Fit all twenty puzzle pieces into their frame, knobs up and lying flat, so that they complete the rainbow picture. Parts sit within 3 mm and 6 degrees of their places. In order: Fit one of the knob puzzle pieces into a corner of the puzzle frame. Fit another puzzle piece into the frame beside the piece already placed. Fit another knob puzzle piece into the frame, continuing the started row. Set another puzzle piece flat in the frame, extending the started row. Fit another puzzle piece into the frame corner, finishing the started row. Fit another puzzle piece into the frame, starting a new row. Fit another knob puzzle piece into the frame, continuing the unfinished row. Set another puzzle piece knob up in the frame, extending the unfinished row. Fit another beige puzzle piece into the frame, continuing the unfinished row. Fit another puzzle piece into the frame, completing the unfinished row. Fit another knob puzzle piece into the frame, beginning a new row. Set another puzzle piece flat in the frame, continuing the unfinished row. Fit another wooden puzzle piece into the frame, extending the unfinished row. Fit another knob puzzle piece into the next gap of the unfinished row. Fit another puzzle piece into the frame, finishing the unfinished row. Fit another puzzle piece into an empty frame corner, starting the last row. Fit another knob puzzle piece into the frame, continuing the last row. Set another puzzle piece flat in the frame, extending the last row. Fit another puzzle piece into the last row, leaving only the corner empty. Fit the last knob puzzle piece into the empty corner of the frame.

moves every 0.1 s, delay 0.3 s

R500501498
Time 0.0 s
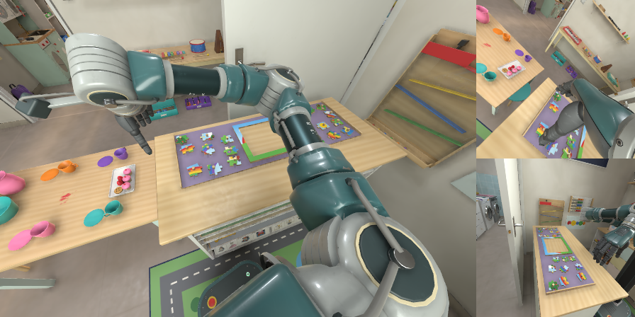C552 R441571325500600501447499585096t515488623i521606624m504606625r487607622l472604602e528548335

hold
Ri501500500r500489501l500498501
R499500499i502500500m501500500r500458494l502476507
Rm502500500r502437467l506446496
Rm502500500r503449447l507439468
Ri501500500r502476456l505461455
Rl501489465
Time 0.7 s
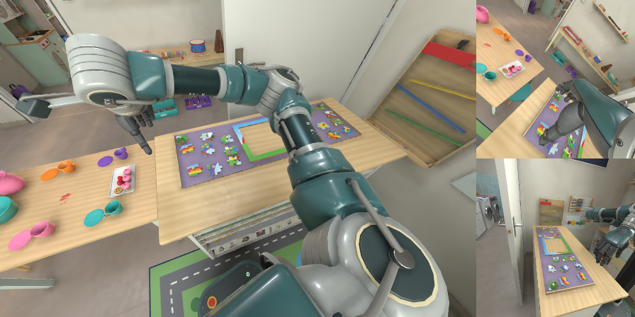C552 R441571325500600501448499585096t515488623i522605624m504606625r487578620l473589608e528548335

Rr500500496l500501484
Rr500500498l500501494
Rr500501496l501500497 B500497498
B501488492
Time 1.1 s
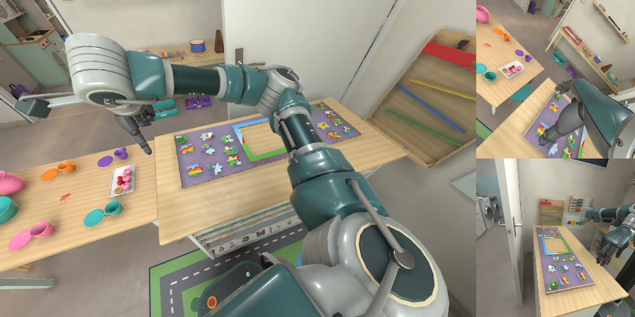C552 R441571325500600501447499585096t515488623i524605624m506606625r490539570l478539564e528548335

Rr500500498 B503477484
Rr500500499 B504466476
B504458471
B504453468
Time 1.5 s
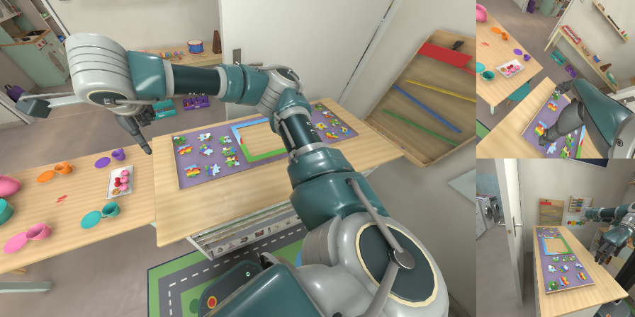C552 R441571326500600501447499585096t515488623i524605624m506606625r490540567l479539560e527548335

B504451466
B504452467
B504456470
B504463474
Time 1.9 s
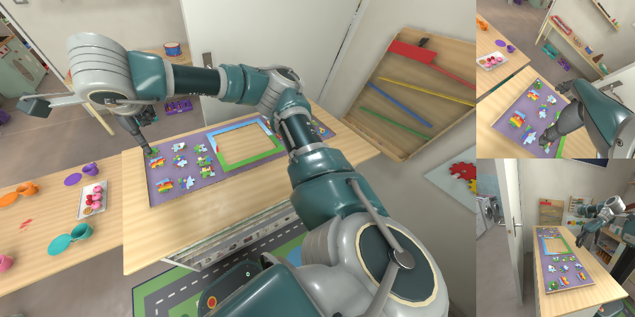C552 R441571325500600501447499585096t515488623i524605624m506606625r490540566l479539560e528548335

B503473480
B502484488
B501494496
hold
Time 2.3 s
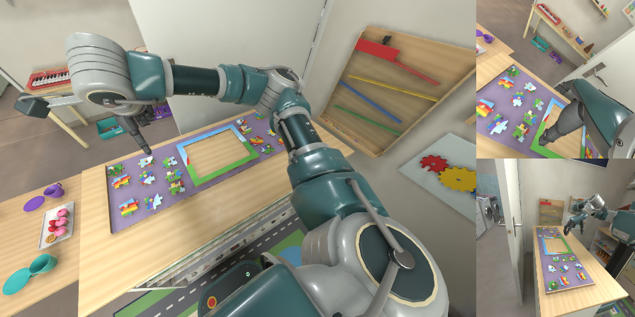C552 R440571325499600500447499585096t515488623i524605624m506606625r490540566l479539560e524548334

hold
hold
hold
hold
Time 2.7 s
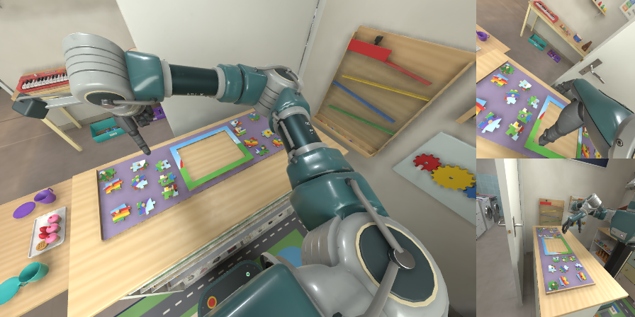C552 R440571325500600501447499585096t515488623i524605624m506606625r490540566l479539560e527548335

hold
hold
hold
hold
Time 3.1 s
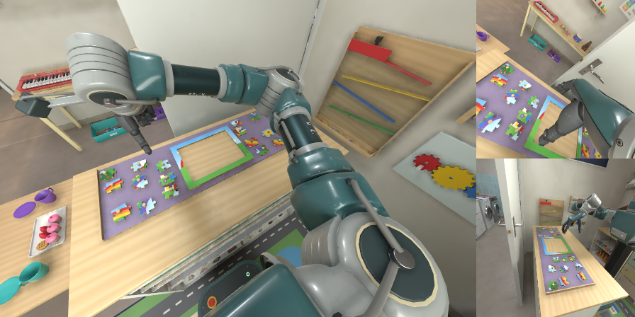C552 R441571325499600501447499585096t515488623i524605624m506606625r490540566l479539560e528548335

R499501497499500501500
R497502495497501502500
R496503493495502503500e501499500
R494504491493502504500e502497500
R493504489490503505500e502498500
R492505486488504506500e502498500
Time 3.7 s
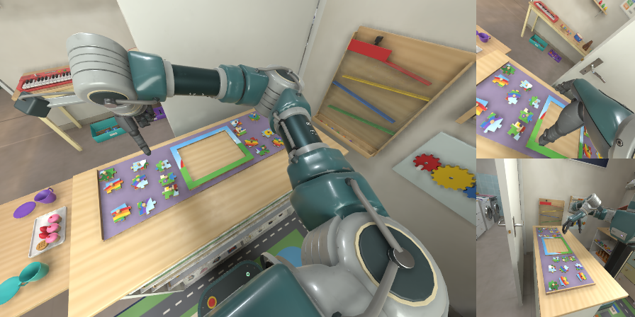C552 R440571325498600498448500585096t515488623i524605624m506606625r490540566l479539560e528548335

R491505484486505507500e503498500
R489504482483507508500e505500501
R488503480480509509500e503499500
R488502477477510509500e503500500
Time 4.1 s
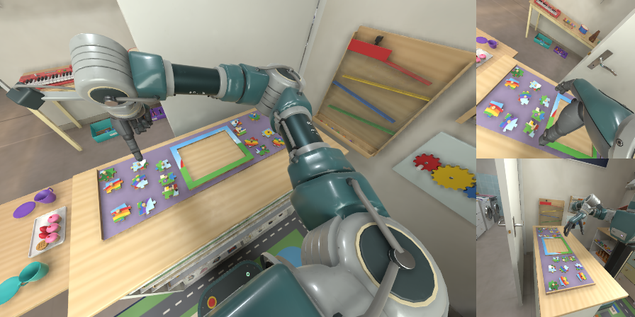C552 R436573319489598482452511587096t515488623i524605624m506606625r490540566l479539560e529547335

R487499476475511509500e503500500
R486496475472513508500e506499501
R486493475469515507500e506499501
R486490476466517507500e505499500
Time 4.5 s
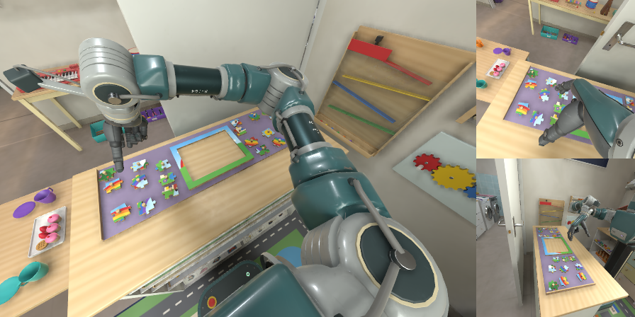C552 R431574310475588459460529587096t515488623i524605624m506606625r490540566l479539560e530547335

R486487479463519506500e506499500
R485482482460521504500e505499500
R485478486458523502500e504499500
R485476491455524500500e505499500
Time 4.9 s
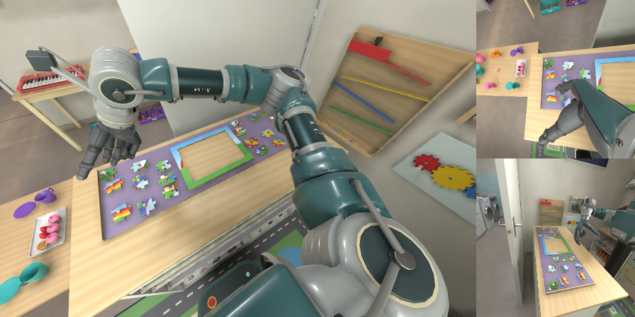C552 R423569298451552431474567569096t515488623i524605624m506606625r490540566l479539560e532546336

R484474497452525499500e506499500
R484473505449526497500e506500500
R485473512446526495500e508502501
R486475520444525494500e508502501
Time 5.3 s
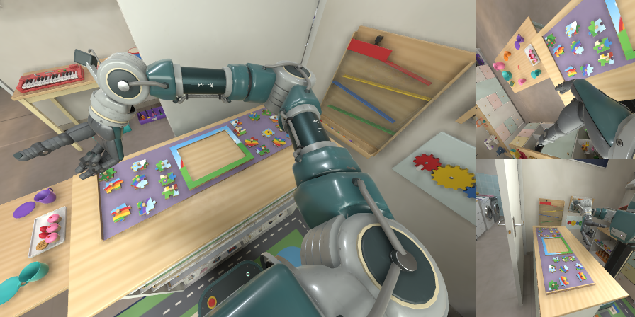C552 R416556293425504434489597519096t515488623i524605624m506606625r490540566l479539560e535546336

R487478528442525494500e506500500
R489482535440526493500
R492485540438525493500
R494490545437524494500
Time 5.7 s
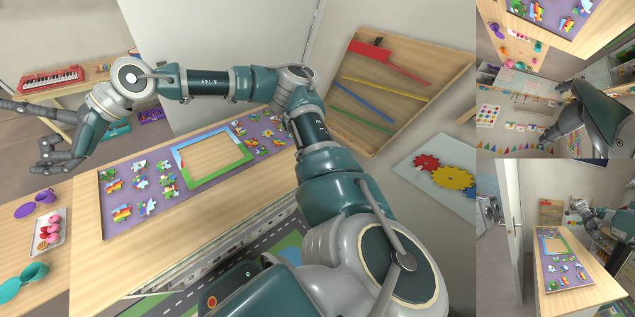C552 R409546300407475472490588453096t515488623i524605624m506606625r490540566l479539560e536547336

R497496549435524496500
R501500551434525498500
R504505551434524500500
R507507550434524502500e505499500
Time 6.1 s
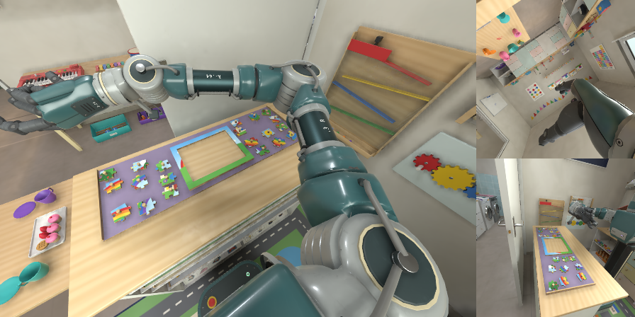C552 R405539320406487530468519407096t515488623i524605624m506606625r490540566l479539560e539546336

R511510547434525505500e505494499
R513510540436525507500e504493499
R513510532439524509500e502492499
R513507524443523509500e499490499
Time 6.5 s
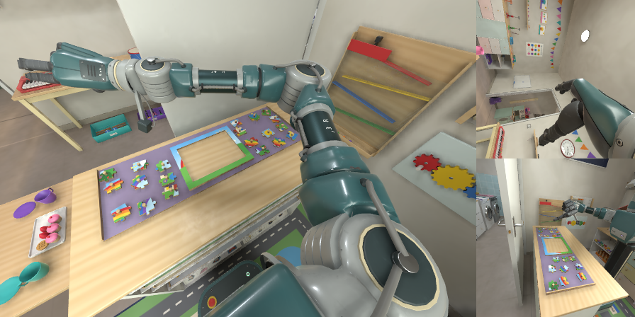C552 R408543347424540551438432460096t515488623i524605624m506606625r490540566l479539560e543545335

R513506516446522509500e499490499
R512504509450522509500e500486498
R512505504453522507500e498486498
R514507502456522506500e498488498
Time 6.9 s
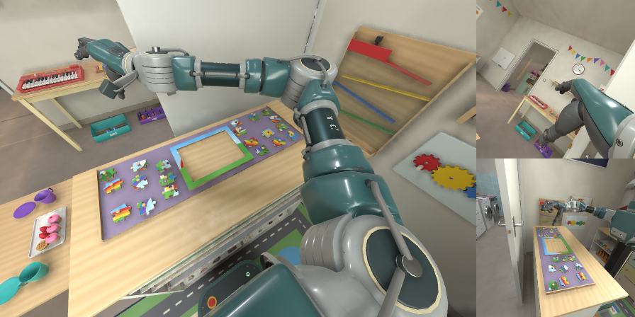C552 R414547360430567525450430551096t515488623i524605624m506606625r490540566l479539560e543541335

R518510503458523504500e502486497
R526515507460526501500e504487497
R539522517463531497500e508489497
R558532532467536491500e514491497
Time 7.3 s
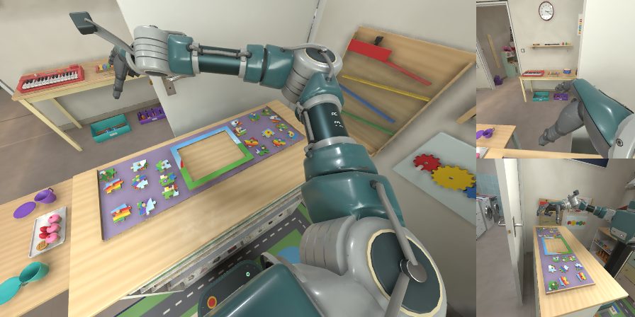C552 R420550362426567500482480596096t515488623i524605624m506606625r490540566l479539560e544536334

R581539548473539486500e521493496
R602545558480539481500e527497495
R615544557485537479500e530500494
R617540547488533478500e528502494
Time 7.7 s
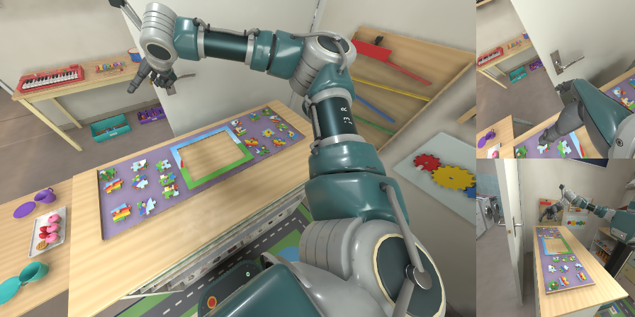C552 R437559370427569498523528593096t515488623i524605624m506606625r490540566l479539560e547533333

R613534534490529479500e525503494
R606529522491525480500e522503494
R598524512492522482500e521505494
R589520504492520484500e519506494
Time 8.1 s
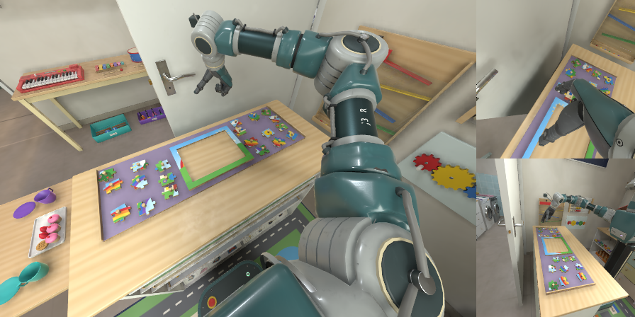C552 R484578394452587511575534556096t515488623i524605624m506606625r490540566l479539560e560532330

R579517498492518486500e516504494
R568513494493516488500e513503495
R557510492494513490500e511504496
R547508492495510491500e508505498
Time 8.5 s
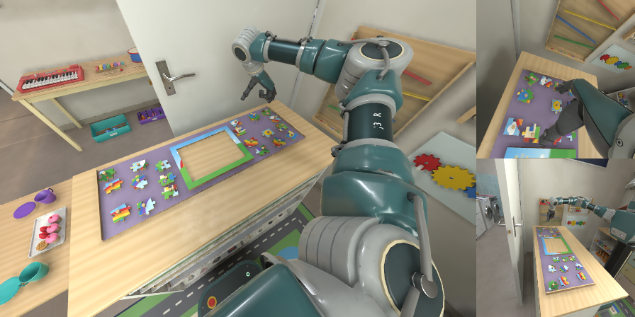C552 R533590400482598510597516519096t515488623i524605624m506606625r490540566l479539560e572535327

R536506492495508493500e506505498
R525504493496506495500e503501498
R515503495498504497500
R506501497
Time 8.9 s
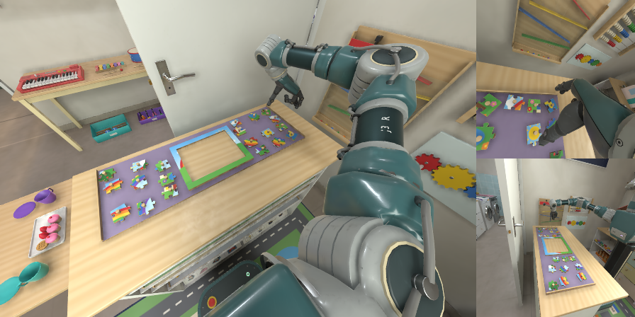C552 R554594398495600503600505501096t515488623i524605624m506606625r490540566l479539560e576536325

hold
hold
hold
hold
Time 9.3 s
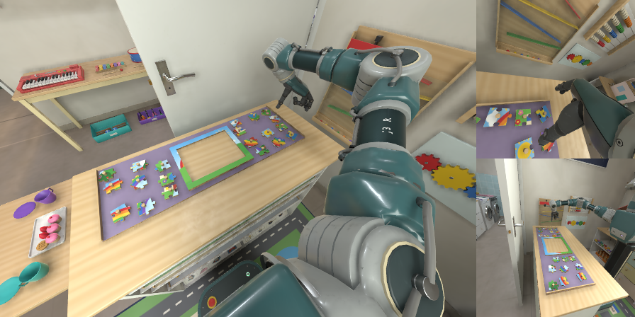C552 R562595396500600500600500494096t515488623i524605624m506606625r490540566l479539560e577536325

R499500498
R499500497
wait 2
R499502500t500501500i500497501m500499500
R498507501t500506501i500490501m500493500
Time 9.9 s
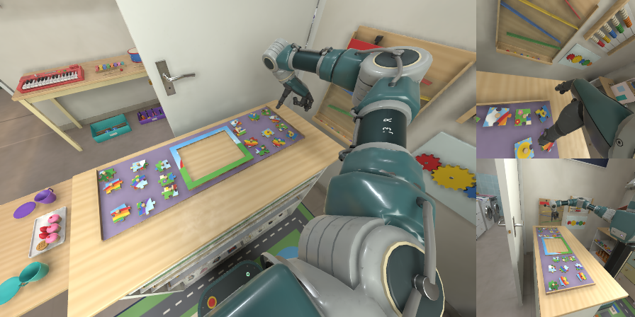C552 R562595395500600500600500494096t515488623i524605624m506606625r490540566l479539560e577536324

R496519504t500511501i500485501m500488500
R495531506t500514501i500488500m500488500
R495538506t500513500i500490500m500488500
R495537505t500512500i500489500m500488500
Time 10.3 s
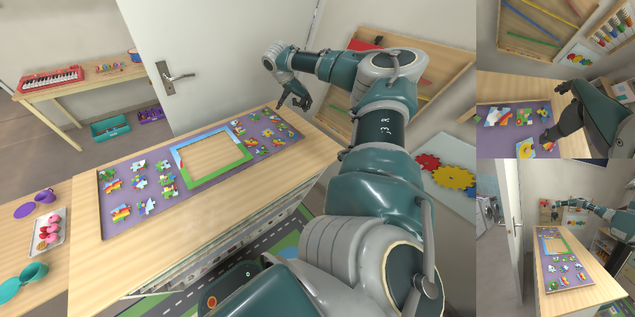C552 R561598396500600500600500494094t515491624i524598626m506602625r490540566l479539560e577537325

R497527503t500513500i500489500m500488500
R498516501501500500500t500513500i500489500m500488500
Rt500511500i500488500m500488500
R500501499t500510500i500487500m500488500
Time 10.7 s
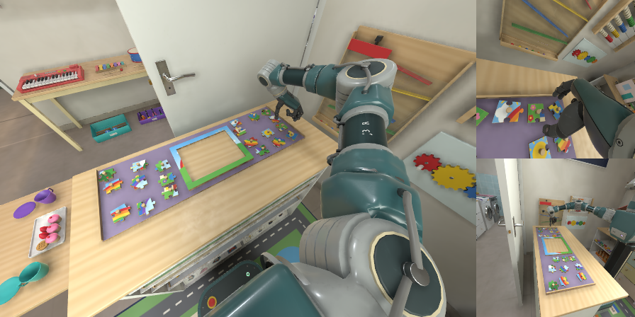C552 R559613399500600499600500494062t515508624i524583626m506586625r490540566l479539560e571543328

R500500499t500509500i500494500m500488500
Rt500509500i500494500m500495500
Rt500503500m500495500
Rt500504500
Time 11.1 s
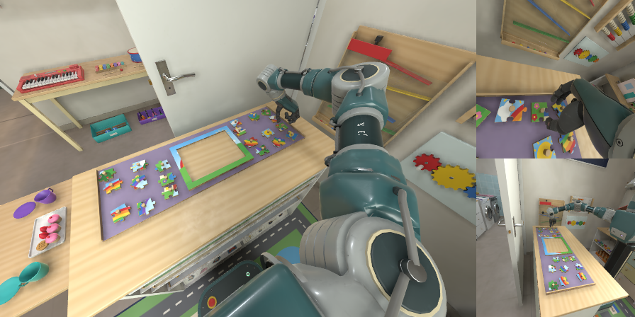C552 R559616400500600500600500494033t515522624i524568626m506571625r490540566l479539560e570545329

Rt500505499i500496499m500496499l500500499
Rt500502500i500500499m500499500
R500500499i500501500
R500504503
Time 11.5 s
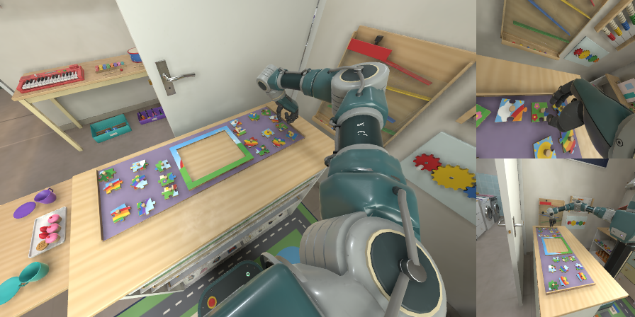C552 R559616400500600500600500494021t515528625i524564626m506565625r490540566l479539560e570545329

R500509507
R500511506e487503505
R500511501e492504504
R500511498
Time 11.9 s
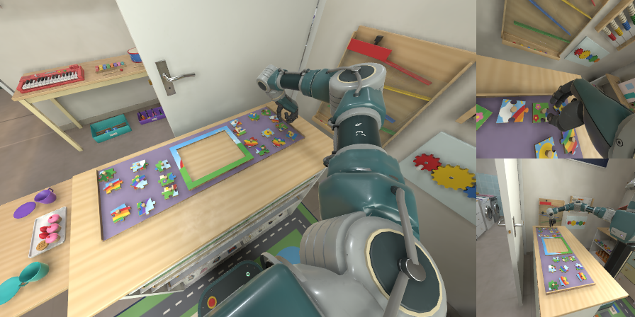C552 R559617401500600500600500494020t515529624i524565625m506564625r490540566l479539559e569545330

R500512498t500503500i500497500m500497500
R500509499t500505500i500494500m500495500
R499506498t500505500m500495500
Rt500505500i500494500m500494500
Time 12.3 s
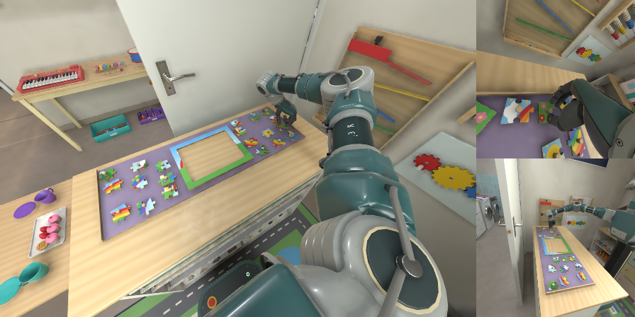C552 R560622402500600500600500494020t515529624i524565626m506564625r490540566l479539559e566547331

Rt500505500i500494500m500494500
R500500499t500505500i500494500m500494500
Rt500500499i500499500m500494500
Rt500505498i499497498m500498498
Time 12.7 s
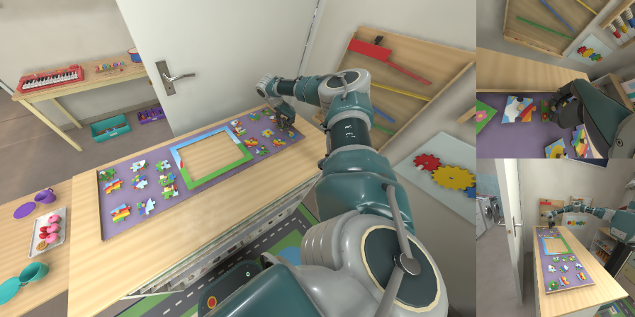C552 R559625402500600500600500494008t515535625i524558626m506557626r490540566l479539559e566549331

Rt501506498m500499498r500501498l500500498
R500499498i499496499r500500497
R500492498r500500497l501500497
R499485498m500498499r500500497l501501498
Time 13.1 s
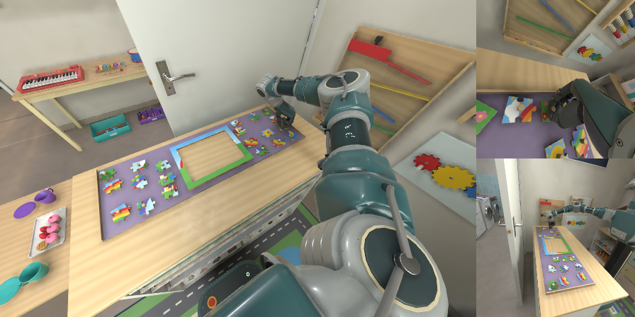C552 R559625403500600500600500494004t515536624i524556625m506554625r490540566l479539559e565549331

R495482495500496500500
R491483491500491500500
R483489485500483500500
R476495480500476500500
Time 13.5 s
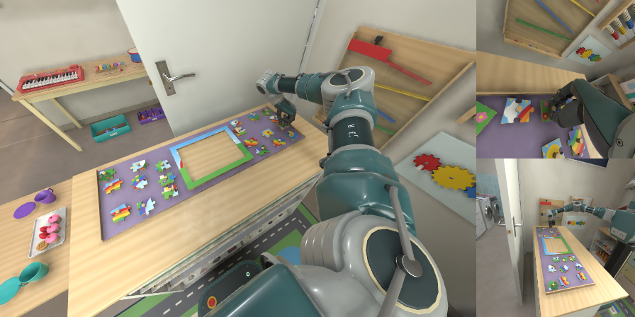C552 R559621402500600500600500495004t515536624i524556626m506555625r490540562l479540556e566548331

R471499476500472501500
R468500474500469501500e522502489
R466501473500467500500e519505490
R466500473500467500500e517502490
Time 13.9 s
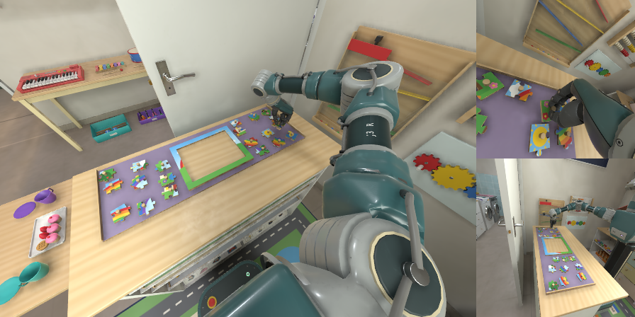C552 R549616395500600500596500529004t515536624i524556626m506555625r490540562l479540556e577543326

R466500473499468501500
R466501473499468501500
R466501474500467501500
R467500474500467501500
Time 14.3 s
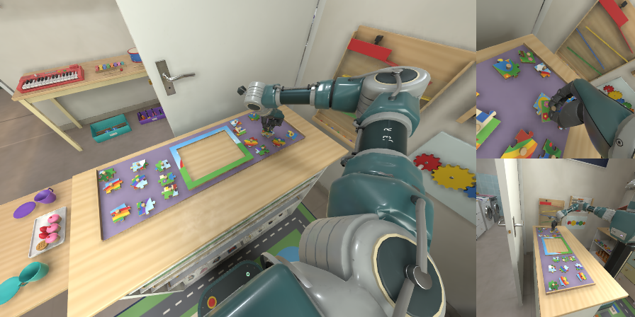C552 R534616383500600500570500571004t515536624i524556626m506555625r490540562l479540556e584544322

R467500473500468501500e508498494
R466500473500468501500
R466500473499467501500
R467501474499467501500
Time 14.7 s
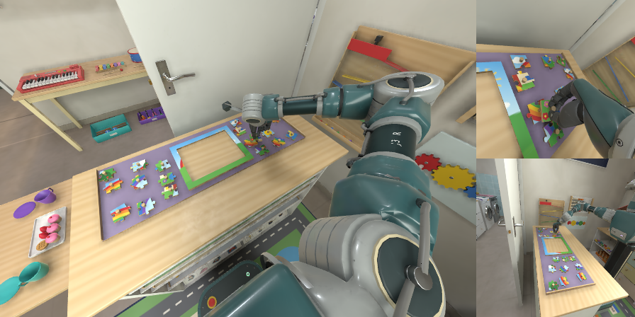C552 R520616372500600500528500596004t515536624i524556626m506555625r490540562l479540556e588545319

R467500474500467501500
R466500474500468501500
R466501473500468501500e495496503
R466501473499467501500
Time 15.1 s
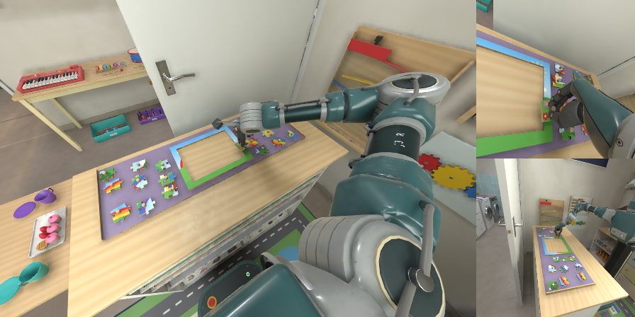C552 R507616363500600500484500599004t515536624i524556626m506555625r490540562l479540556e589545319

R466500474499467501500
R467501474499468501500e489502507
R467501474500468501500
R467500474500467501500
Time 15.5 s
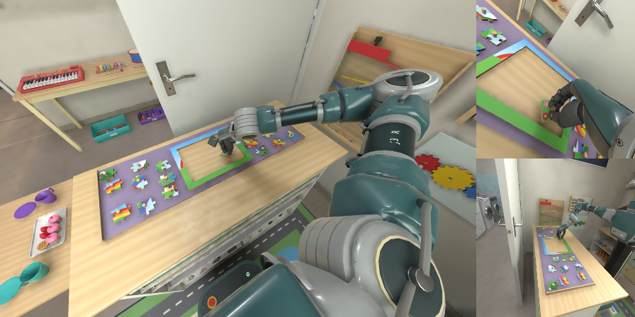C552 R492617351500600500439500579004t515536624i524556626m506555625r490540562l479540556e586544321

R466500474499467501500
R467500475499469501500
R472501478499473501500
R478501483500479501500e478494508
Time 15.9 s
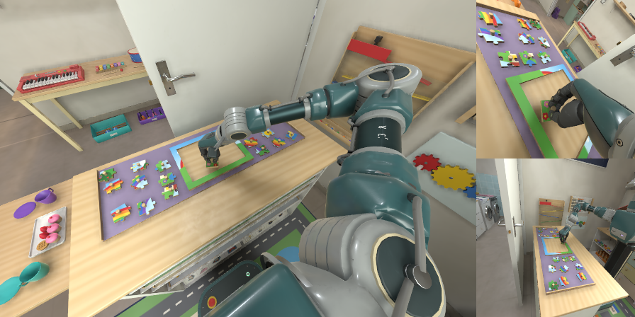C552 R477616340500600500408500540004t515536624i524556626m506555625r490540562l479540556e580543325

R486504488500486500500
R492507493500492500500
R496510496
R499509498
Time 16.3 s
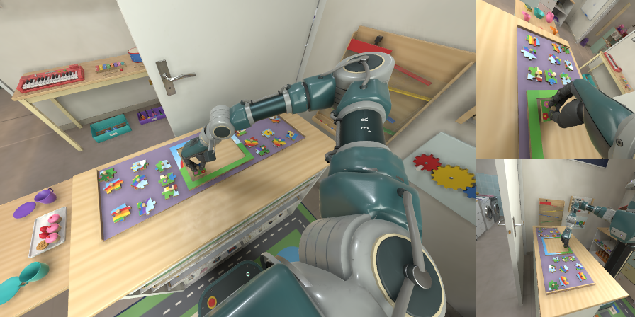C552 R466616332500600500400500504004t515536624i524556626m506555625r490540562l479540556e569540330

R500506498
hold
hold
hold
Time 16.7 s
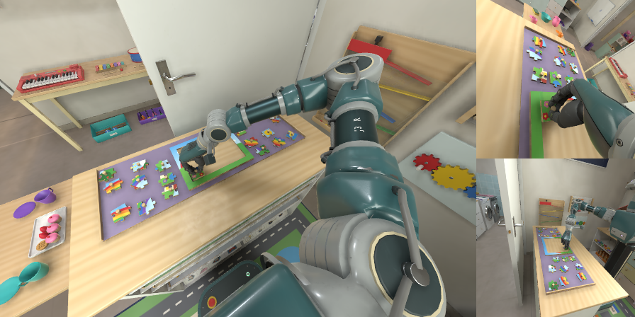C552 R465620331500600500400500500004t515536624i524556626m506555625r490540562l479540556e565541331

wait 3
R498501500499500500500
R496501500497501499500
R496501500497502499500
R497502499
R499503499
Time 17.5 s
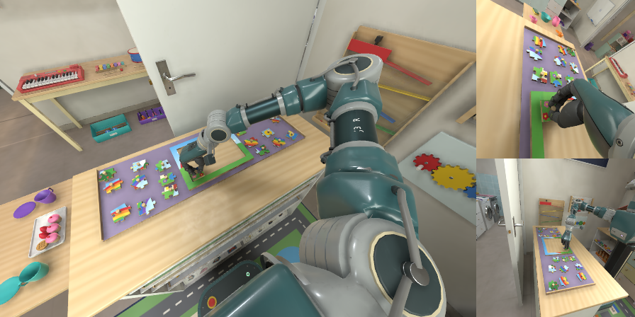C552 R465620331500600499400500500004t515536624i524556626m506555625r490540562l479540556e565542331

R500503499
R500503499
R500503498
R500504498
